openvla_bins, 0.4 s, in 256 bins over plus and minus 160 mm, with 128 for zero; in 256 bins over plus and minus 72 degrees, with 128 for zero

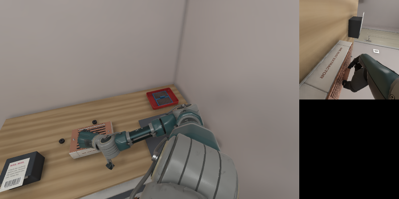R -298 180 699, -24 -17 96, -96 18 -21, 25, tips 15 19 124, 15 72 126, 7 45 63, -10 42 56, -22 42 51. Base. Head -64 44. Camera 693, 0 -72 -69

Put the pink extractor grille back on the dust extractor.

127 127 128 128 128 128 72 127 114 130 127 143 131 128 128 128 128 128 128 128 128 128 128 128 128 128 128
